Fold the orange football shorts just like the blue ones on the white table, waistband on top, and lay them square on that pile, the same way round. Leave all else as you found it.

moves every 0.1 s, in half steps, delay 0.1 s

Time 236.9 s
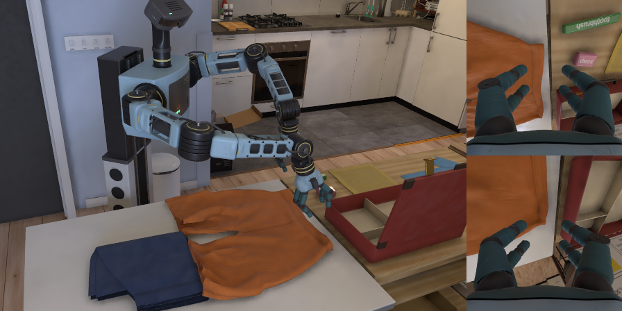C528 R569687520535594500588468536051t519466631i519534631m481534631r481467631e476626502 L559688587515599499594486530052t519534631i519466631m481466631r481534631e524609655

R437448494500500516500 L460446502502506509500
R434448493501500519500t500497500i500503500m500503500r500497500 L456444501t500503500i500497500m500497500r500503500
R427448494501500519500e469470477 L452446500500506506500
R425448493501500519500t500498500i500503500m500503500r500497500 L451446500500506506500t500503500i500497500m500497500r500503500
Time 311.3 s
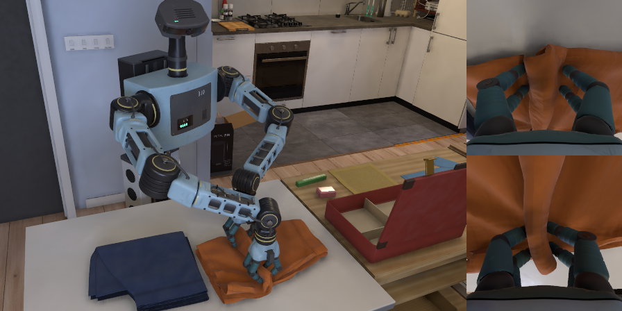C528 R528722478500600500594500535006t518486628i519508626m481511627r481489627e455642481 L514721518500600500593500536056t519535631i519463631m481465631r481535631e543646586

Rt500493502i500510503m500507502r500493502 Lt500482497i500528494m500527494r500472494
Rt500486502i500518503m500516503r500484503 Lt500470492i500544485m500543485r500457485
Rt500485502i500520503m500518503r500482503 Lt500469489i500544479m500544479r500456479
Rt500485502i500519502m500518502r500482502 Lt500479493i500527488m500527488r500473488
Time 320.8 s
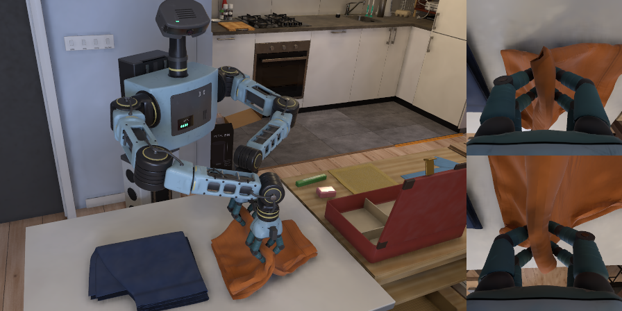C528 R528701478500600500594500535003t518489629i519509628m481510629r481491629e452634478 L514701518500600500593500536004t518511629i519491628m481490629r481510629e547637587

R500444502e500472498 L499446504
R499446504 L499446504
R499460504 L499460504
L500476502
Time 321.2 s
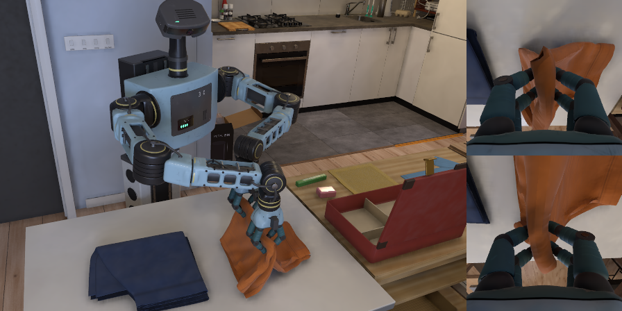C528 R528692478500600500594500535003t518489629i519509628m481510629r481491629e451629477 L514692518500600500593500536004t518511629i519491628m481490629r481510629e548633587

hold
R500496502
hold
hold
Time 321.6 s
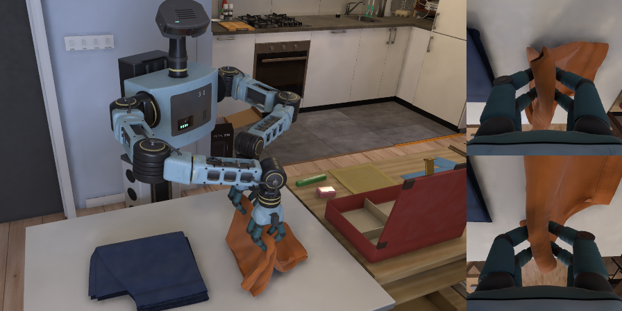C528 R528691478500600500594500535003t518489629i519509628m481510629r481491629e451628477 L514691518500600500593500536004t518511629i519491628m481490629r481510629e548632587

hold
L499498504
R501496504 L500498506
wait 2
R499498504
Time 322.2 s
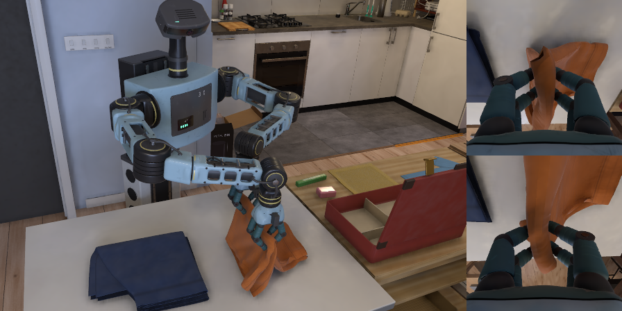C528 R528690478500600500594500535003t518489629i519509628m481510629r481491629e451628477 L514691518500600500593500536004t518511629i519491628m481490629r481510629e548632587

hold
L500500502
hold
R499488504 L500490502
R499472504e504482501 L499474504
R499458504 L499458504
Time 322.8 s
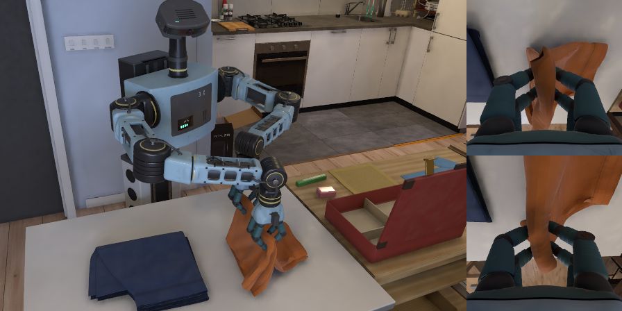C528 R528690478500600500594500535003t518489629i519509628m481510629r481491629e451628477 L514690518500600500593500536004t518511629i519491628m481490629r481510629e548632587

R499448504 L499448504
R499446504 L500446502
R500444502 L500446502
R500444502 L500446502
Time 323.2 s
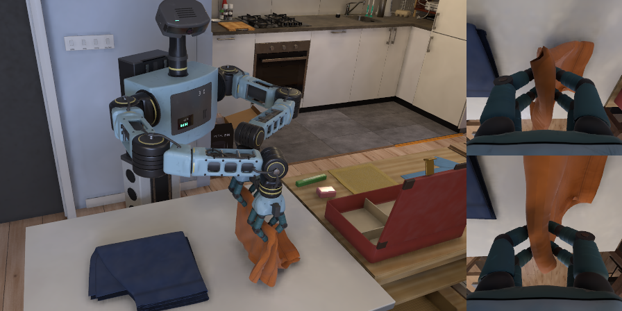C528 R528682478500600500594500535003t518489629i519509628m481510629r481491629e451624477 L514682518500600500593500536004t518511629i519491628m481490629r481510629e548628587

R500446502 L499446504
R499444504 L499444504
R499444504 L499444504
R499444504 L499446504
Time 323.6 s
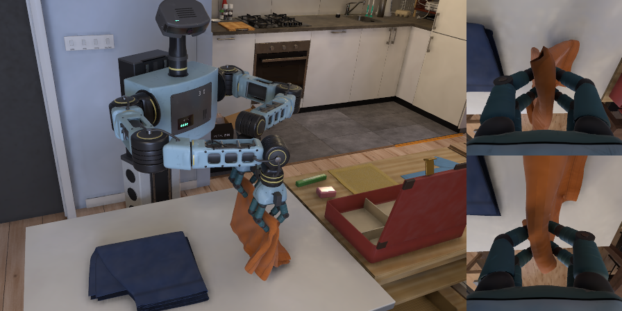C528 R528674478500600500594500535003t518489629i519509628m481510629r481491629e451621477 L514674518500600500593500536004t518511629i519491628m481490629r481510629e548624587

R500444502 L500446502
R499446504 L500446502
R500446502 L499444504
R498444501 L499444504
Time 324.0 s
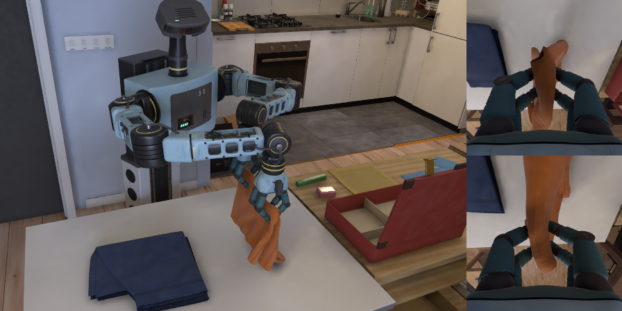C528 R528665478500600500594500535003t518489629i519509628m481510629r481491629e451618478 L514665518500600500593500536004t518511629i519491628m481490629r481510629e548620587

R499444504e504472507 L499444504
R499444504 L499444504
R499444504 L499446504
R499454504500500500500 L499456504e492468498
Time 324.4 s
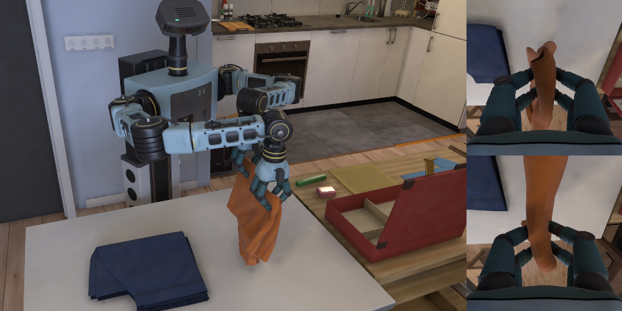C528 R528656478500600500594500535003t518489629i519509628m481510629r481491629e452614478 L514657518500600500593500536004t518511629i519491628m481490629r481510629e547616586

R499470504 L500470502
hold
hold
hold
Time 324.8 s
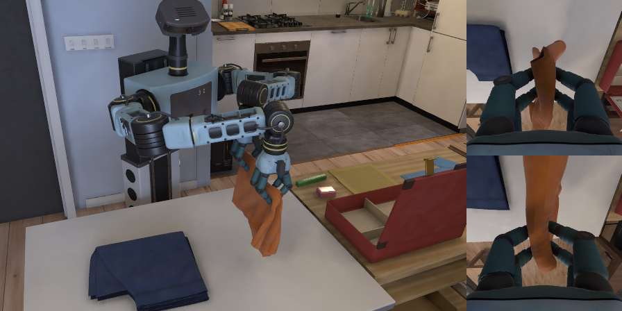C528 R528652478500600500594500535003t518489629i519509628m481510629r481491629e452611479 L514652518500600500593500536004t518511629i519491628m481490629r481510629e546612586

L499498504
hold
hold
hold
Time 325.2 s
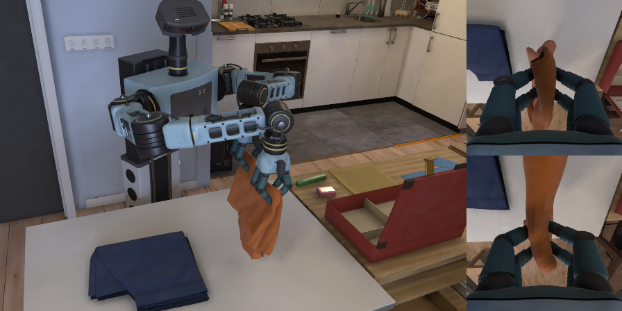C528 R528652478500600500594500535003t518489629i519509628m481510629r481491629e452611479 L514652518500600500593500536004t518511629i519491628m481490629r481510629e546612586

hold
hold
hold
hold
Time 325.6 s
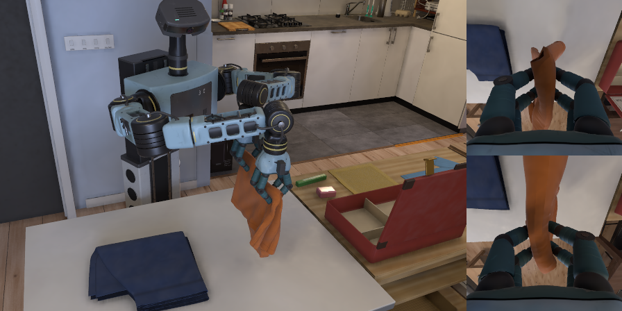C528 R528652478500600500594500535003t518489629i519509628m481510629r481491629e452611479 L514652518500600500593500536004t518511629i519491628m481490629r481510629e546612586

hold
hold
hold
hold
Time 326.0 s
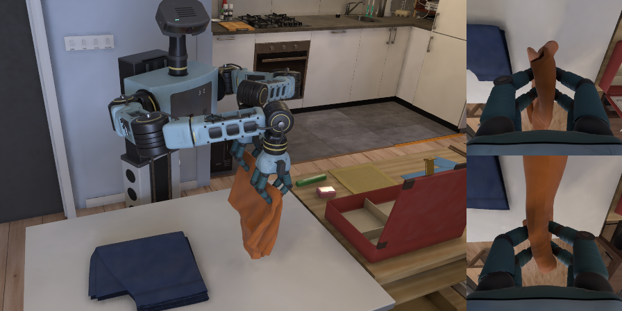C528 R528652478500600500594500535003t518489629i519509628m481510629r481491629e452611479 L514652518500600500593500536004t518511629i519491628m481490629r481510629e546612586

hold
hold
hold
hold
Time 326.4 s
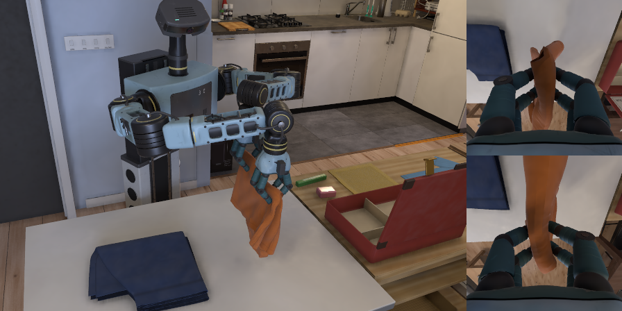C528 R528652478500600500594500535003t518489629i519509628m481510629r481491629e452611479 L514652518500600500593500536004t518511629i519491628m481490629r481510629e546612586

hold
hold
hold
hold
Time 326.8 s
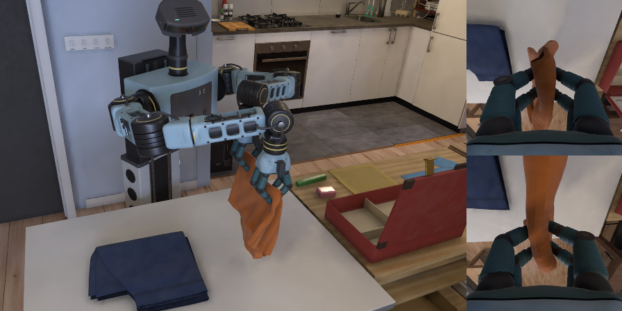C528 R528652478500600500594500535003t518489629i519509628m481510629r481491629e452611479 L514652518500600500593500536004t518511629i519491628m481490629r481510629e546612586

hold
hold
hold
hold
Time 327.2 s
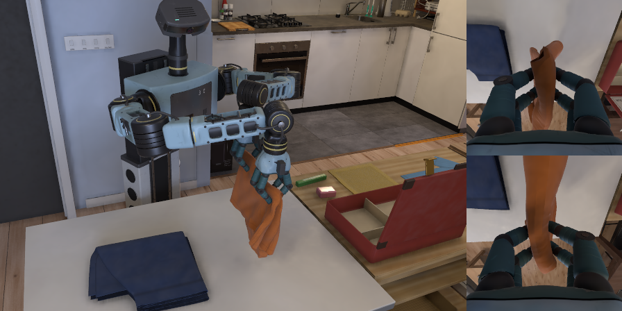C528 R528652478500600500594500535003t518489629i519509628m481510629r481491629e452611479 L514652518500600500593500536004t518511629i519491628m481490629r481510629e546612586

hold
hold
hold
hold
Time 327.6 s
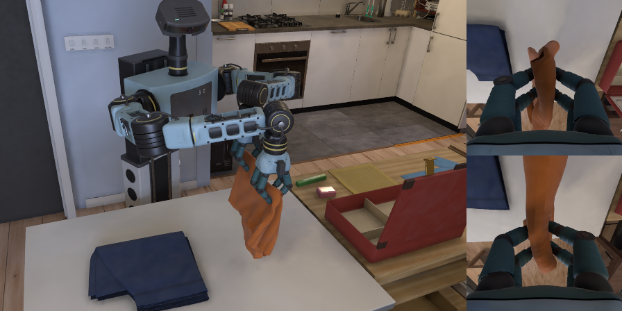C528 R528652478500600500594500535003t518489629i519509628m481510629r481491629e452611479 L514652518500600500593500536004t518511629i519491628m481490629r481510629e546612586

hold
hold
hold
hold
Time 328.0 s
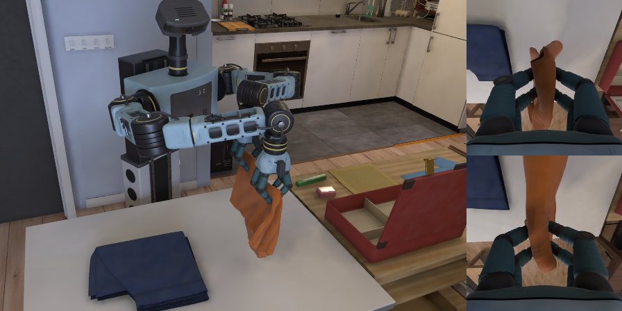C528 R528652478500600500594500535003t518489629i519509628m481510629r481491629e452611479 L514652518500600500593500536004t518511629i519491628m481490629r481510629e546612586

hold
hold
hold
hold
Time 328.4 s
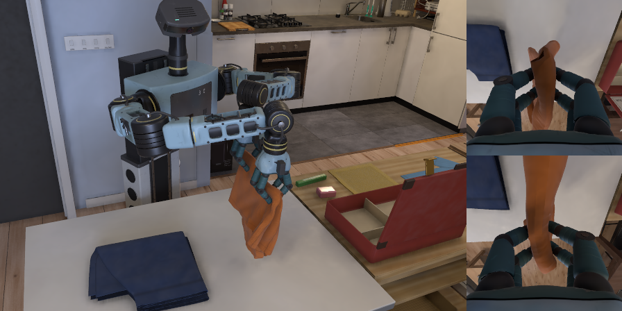C528 R528652478500600500594500535003t518489629i519509628m481510629r481491629e452611479 L514652518500600500593500536004t518511629i519491628m481490629r481510629e546612586

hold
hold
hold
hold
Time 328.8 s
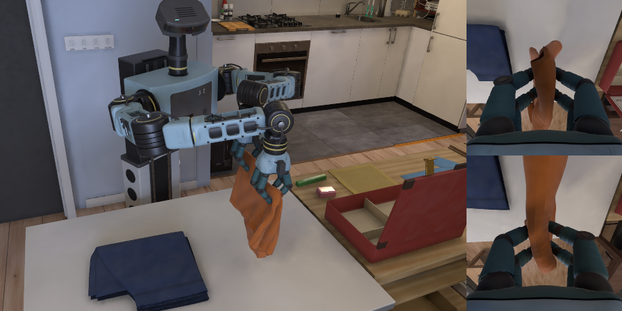C528 R528652478500600500594500535003t518489629i519509628m481510629r481491629e452611479 L514652518500600500593500536004t518511629i519491628m481490629r481510629e546612586

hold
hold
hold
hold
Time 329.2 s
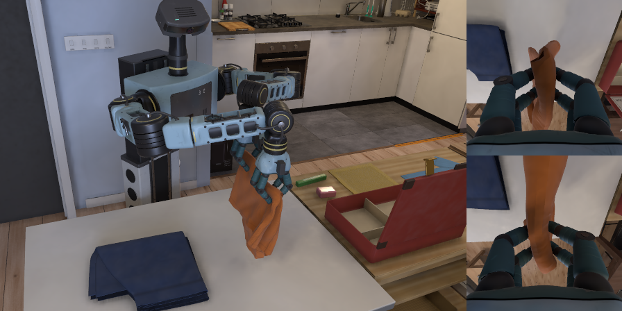C528 R528652478500600500594500535003t518489629i519509628m481510629r481491629e452611479 L514652518500600500593500536004t518511629i519491628m481490629r481510629e546612586

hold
B497497493
B492492481
B486486466
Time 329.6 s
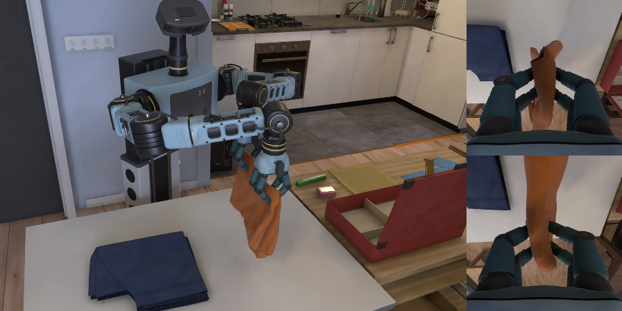C528 R526652477500600500594501533003t518489629i519509628m481510629r481491629e451611479 L513652517500600500594500535004t518511629i519491628m481490629r481510629e545612586

B480480453
B475476442
B471473435
B469471430
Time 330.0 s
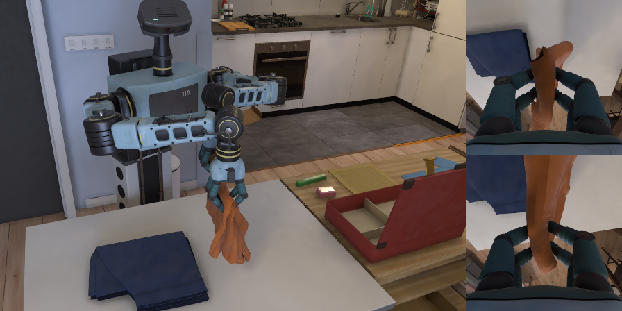C528 R494652465500600500598500519003t518489629i519509628m481510629r481491629e424611478 L487652507500600500598500520004t519511629i519491628m481490629r481510629e532612572

B468471427
B469472428
B471473433
B474476441
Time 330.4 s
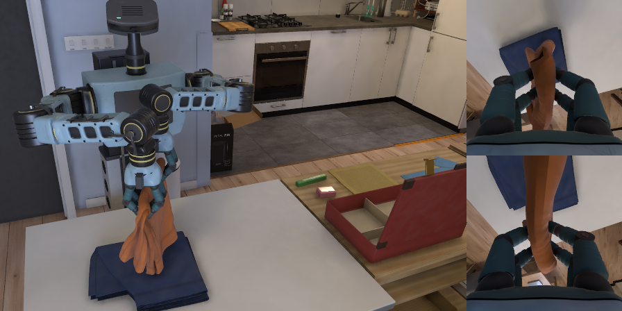C528 R445652457500600500600500497003t518489629i519509628m481510629r481491629e381611485 L447652500500600500600500499004t519511628i519491628m481490629r481510629e506612553

B479480451
Lr500465475 B485485463
B491490477
hold
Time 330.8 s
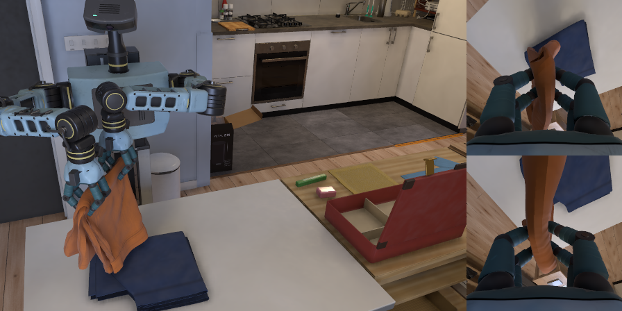C528 R414652458500600500599500484003t518489629i519509628m481510629r481491629e352611495 L422652500500600500599500485004t519511628i519491628m481490629r481510629e486612544

hold
hold
hold
hold
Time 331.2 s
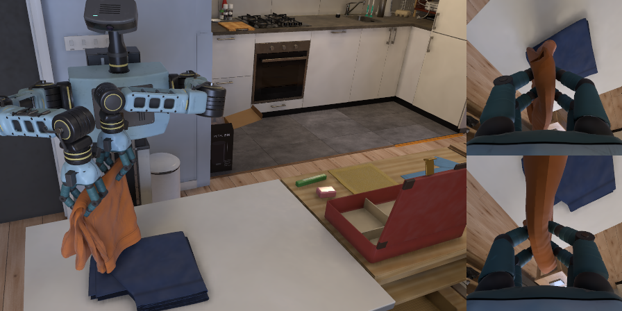C528 R415652458500600500599500483003t518489629i519509628m481510629r481491629e349611497 L423652499500600500599500485004t519511628i519491629m481490629r481510629e484612543

hold
hold
hold
hold
